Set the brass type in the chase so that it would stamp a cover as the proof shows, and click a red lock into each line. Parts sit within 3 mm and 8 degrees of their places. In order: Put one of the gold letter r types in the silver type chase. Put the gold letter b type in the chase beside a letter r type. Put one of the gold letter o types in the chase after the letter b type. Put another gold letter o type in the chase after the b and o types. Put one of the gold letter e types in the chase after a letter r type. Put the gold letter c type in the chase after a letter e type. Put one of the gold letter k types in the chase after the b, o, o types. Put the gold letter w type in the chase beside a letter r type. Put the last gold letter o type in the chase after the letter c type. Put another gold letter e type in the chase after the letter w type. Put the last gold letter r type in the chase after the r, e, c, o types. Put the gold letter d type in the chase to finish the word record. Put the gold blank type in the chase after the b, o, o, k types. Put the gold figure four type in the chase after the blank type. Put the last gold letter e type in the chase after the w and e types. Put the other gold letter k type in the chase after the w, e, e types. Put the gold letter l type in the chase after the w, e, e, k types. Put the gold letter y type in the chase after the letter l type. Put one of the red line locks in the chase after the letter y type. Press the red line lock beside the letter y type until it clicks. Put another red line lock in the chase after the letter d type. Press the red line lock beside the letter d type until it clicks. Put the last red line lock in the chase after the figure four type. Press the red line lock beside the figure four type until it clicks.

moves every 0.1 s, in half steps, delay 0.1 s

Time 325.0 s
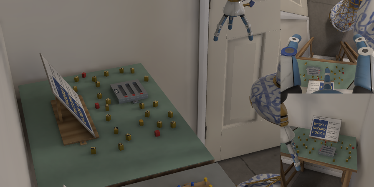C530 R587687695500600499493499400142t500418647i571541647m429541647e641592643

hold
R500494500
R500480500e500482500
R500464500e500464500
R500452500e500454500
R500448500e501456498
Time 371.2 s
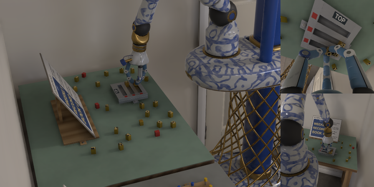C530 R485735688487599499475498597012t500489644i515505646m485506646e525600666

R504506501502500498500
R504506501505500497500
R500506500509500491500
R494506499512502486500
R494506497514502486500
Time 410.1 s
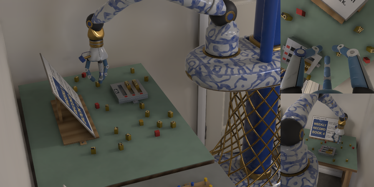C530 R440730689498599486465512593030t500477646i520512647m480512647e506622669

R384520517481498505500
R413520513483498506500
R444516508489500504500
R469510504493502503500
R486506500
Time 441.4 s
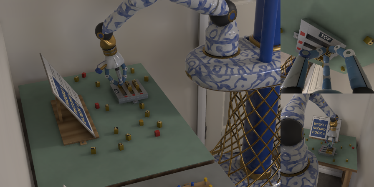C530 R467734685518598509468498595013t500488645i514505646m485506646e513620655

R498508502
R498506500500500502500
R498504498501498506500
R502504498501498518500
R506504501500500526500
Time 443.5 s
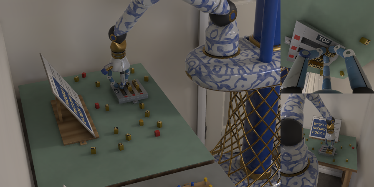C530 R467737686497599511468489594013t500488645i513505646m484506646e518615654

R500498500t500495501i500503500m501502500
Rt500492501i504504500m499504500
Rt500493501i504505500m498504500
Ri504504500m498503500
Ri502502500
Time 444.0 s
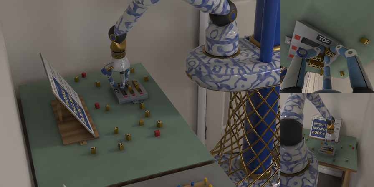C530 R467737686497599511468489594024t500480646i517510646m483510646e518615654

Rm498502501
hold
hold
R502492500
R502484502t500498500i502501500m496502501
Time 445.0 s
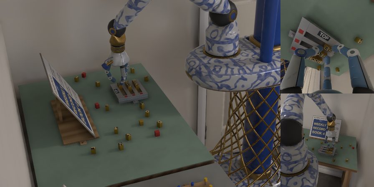C530 R466730687497599510456490589030t500477647i520512646m480512647e521611655

R475498517499414492500
R475498519499406492500
R473498518499406492500
R473500518499406492500
R473500520499404492500e481502546
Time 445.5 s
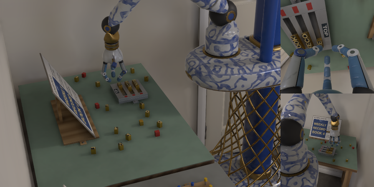C530 R459730691498600508403496523030t500477647i520512646m480512647e515609670

R475498521499404492500e483504546
R475498519499406494500e485504548
R475500519497406493500e484506550
R475500521497404493500
R473500520499404496500
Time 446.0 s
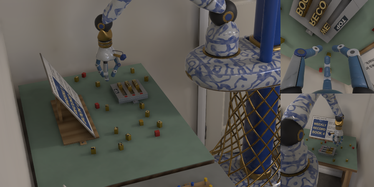C530 R452730696499600505420502440030t500477647i520512646m480512647e510610682

R473498518499404496500
R475498519499404496500
R475500521499404496500
R475502521498404498500
R473506518496404497500
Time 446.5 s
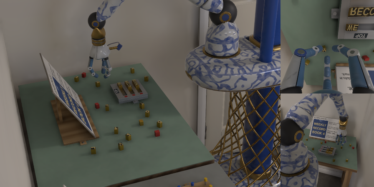C530 R445730701500600502495502400030t500477647i520512646m480512647e507614695

R475514517496412497500
R478522515498422500500
R484522512498442500500
R491516507498462500500
R495508503500478502500
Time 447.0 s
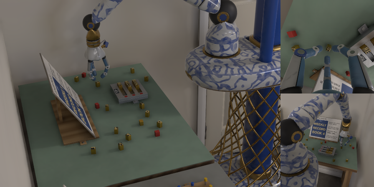C530 R440734704501600500552499415030t500477647i520512646m480512647e504620704

R498504502500490502500
hold
hold
hold
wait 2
R498508498
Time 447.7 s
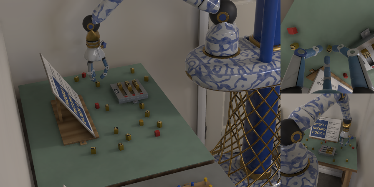C530 R440735704500600499558500418030t500477647i520512646m480512647e504621705

R499516496
R499524496
R498526498t500503500i498499500m503498499
R498520500t500508500i493496500m505497499
R500510500t500510500i491495500m505497500
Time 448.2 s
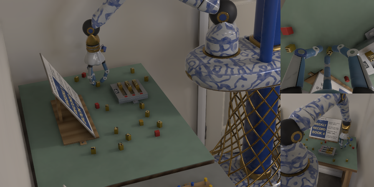C530 R439741704500600499558500418025t500480647i518511647m482510646e502625705

Rt500505500i496498500m504498500
Rt500504500i498499500m504498500
R500500500t500502499i496498498m504498498
Rt500505497i492495496m508496496
Rt500506496i488494494m511494494
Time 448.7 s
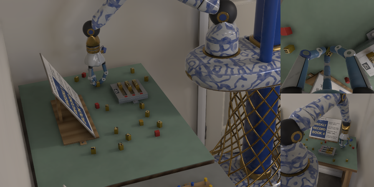C530 R439741704500600499558500418015t500488646i515508647m485508647e502625705

Rt500505497
hold
R500496500t500501500i491497496m509498496
R500484500i492498496m508499496
R500468500t500499500i493499497m507500497e508480489
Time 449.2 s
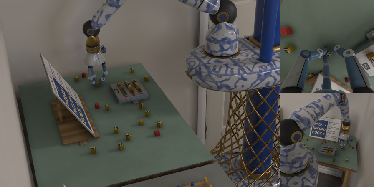C530 R439740704500600500558500418010t500491644i514505646m485505646e502624705

R502448500500502500500t500499500i494500497m506500498e516468488
R505438497502508498500m505500498e520464491
R511450492502526498500t500499501i495500498e516468486
R516468486500546498500e512474475
R525486481501570496500e511478465
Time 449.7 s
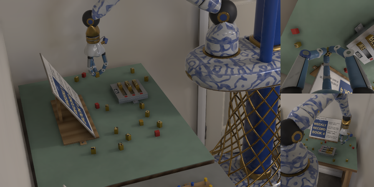C530 R442728702501600500542500409012t500489645i514505646m485506646e506615701

R534496477503586496500m505500498
R536500473505594497500m504500499
R536500473505596495500
R536498475507596495500
R536500473508596497500
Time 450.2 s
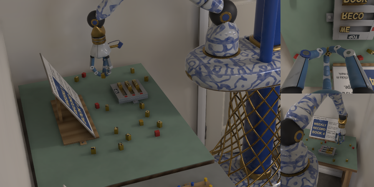C530 R451727696505600502461504408012t500489645i514505646m484506646e509611689

R536500473508596497500t500499500
R536498473508596497500
R536500475510596498500
R536500473510596499500
R538500473512596500500
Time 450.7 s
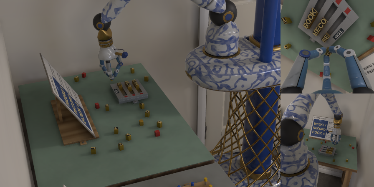C530 R461727689510599504405511472013t500488645i514505646m484507646e513609676

R538498473512596500500
R536500473514596500500e519502442
R536500475514594500500e519506442
R536502473514596500500
R536504475516594500500
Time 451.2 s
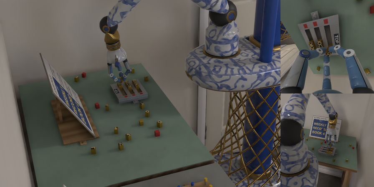C530 R471727682514599506418508556013t500488645i514505646m484507646e518609662

R534508477516588500500
R531512478514578500500
R523514483512558500500
R516512490508538499500
R507506495504520501500
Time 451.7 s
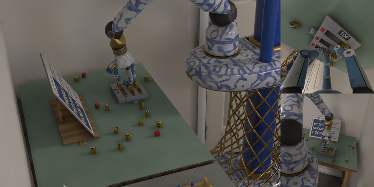C530 R477730678518598508463499593013t500488645i514505646m484507646e521612654

R504502499502508500500
hold
R500500500500500500500
hold
hold
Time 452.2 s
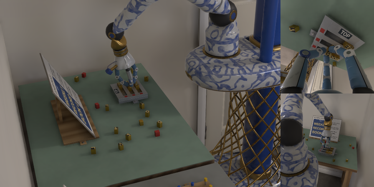C530 R478731678518598508469498595013t500488645i514505646m484507646e522612652

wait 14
R498506500500504500500
R498514500500506500500
R498518500
R498516502
R498512502
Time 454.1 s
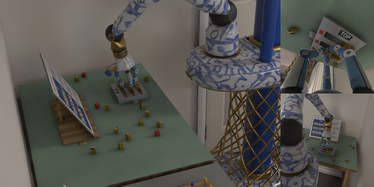C530 R478733678519598508472498596013t500488645i514505646m484507646e520614652

R498508502
R498506500502500502500
R498504500503500507500
R502504498501500518500
R506504501500500526500
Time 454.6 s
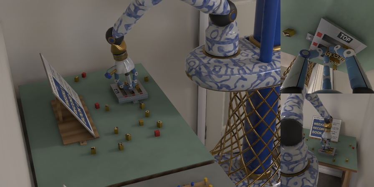C530 R477736678515598509472496596013t500488645i513506646m484506646e521614651

R508504501502498527500i496500499m505500498
R506504501503498521500
R504502501
R502500500501500504500
hold
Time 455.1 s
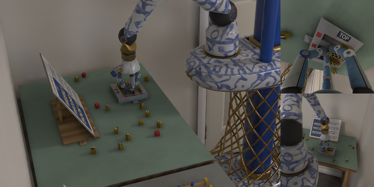C530 R478737678498600510472490596013t500488645i514506646m484507646e524609652

hold
hold
hold
hold
hold
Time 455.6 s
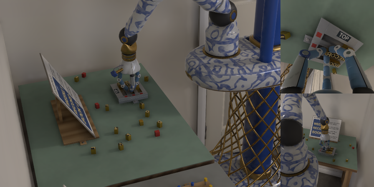C530 R478737678498599510473490596013t500488645i514506646m484507646e525609652

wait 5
Ri497500498
Rt500496501i500502500m502501500
Rt500493501i503504500m499503500
Rt500492502i504504501m498503501
Rt500495501m498503501
Rm499502500
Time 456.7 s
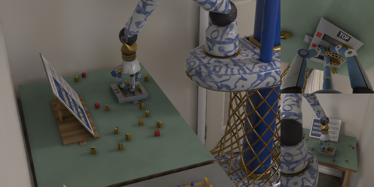C530 R478737678498599510473490596021t500482646i516509646m483509646e525609652

hold
hold
R500492500
R502482500t500497500i502502500m498501500
R502474498
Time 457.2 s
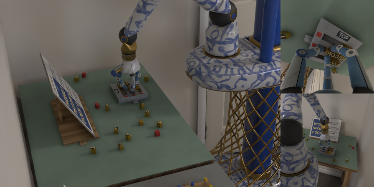C530 R478736678498599510473490596025t500480647i518510647m482511646e525609652

R505470491500504500500i502501500
R512474471498514500500
R522484449498524502500
R531494424496536501500e546502450
R538498407495546503500
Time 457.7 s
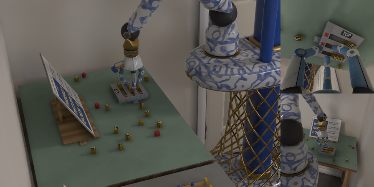C530 R483730668498600508489491599030t500477647i520511647m481511646e534605646

R542500397495550503500
R544500395494550501500
R544500395494550501500
R542500395494550501500
R542502395494550501500
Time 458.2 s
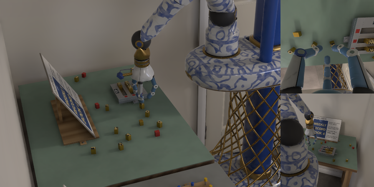C530 R493730643499600505529496595030t500477647i520511647m481511646e548607635

R542506397494548501500
R540514405494546499500
R535520414496542499500
R525520437496532499500
R518516458496520499500
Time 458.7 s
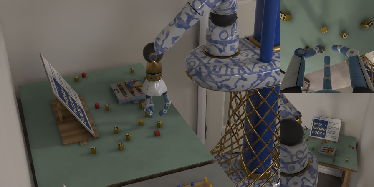C530 R504733618500600502565499576030t500477647i520511647m480511646e562613625

R509510477498510500500
R503504490498504500500
hold
hold
R500500500
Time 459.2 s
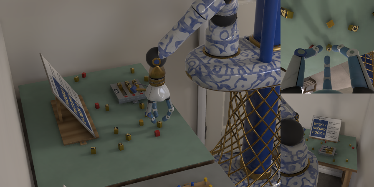C530 R506735614500600500570500571030t500477647i520511647m480511646e564616623

hold
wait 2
R498508500
R498516498500498500500e499516490
R498524498e498520488
R500526498500498500500t500503500i497498500m502499500e493518491
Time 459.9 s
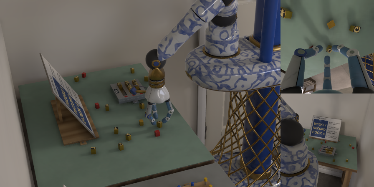C530 R506738614500600500569500572030t500477647i520511647m480511646e563618621

R500520500500498500500t500509500i495497500m507496500e493512495
R500510500t500505500m508495500e496506497
R500504500t500505500i495497500m504498500e496502499
Ri498499500m502499500
Rt500504498i494497497m504498497
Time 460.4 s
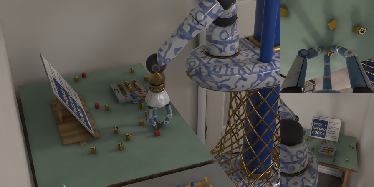C530 R506741614500600500569500573017t500484647i516508648m486508647e562620621

Rt500506497i490495495m508495496
R500496500t500507497i489495494m510495495
R500484500t500504498i491497495m508497496
R500468502t500500499i493499497m507499497
R499450504500498500500t500497501i496501498m504501498
